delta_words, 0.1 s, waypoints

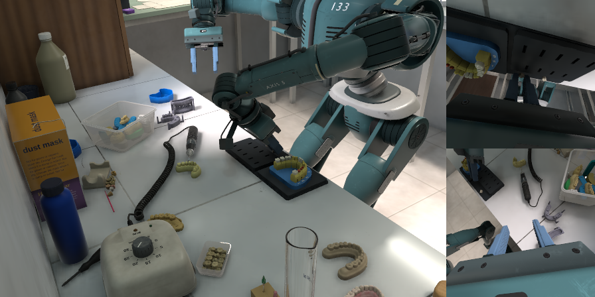R -76 373 1133, -1 77 -63, -100 0 1, 50. L 95 479 841, 50 82 28, -49 0 87, 11. Base. Camera 515, -3 49 87, 100 6 0

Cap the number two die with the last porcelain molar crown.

R right 0 tipaway 0 L left 25 up 2 near 22 tipaway 0 close 2 B500500500
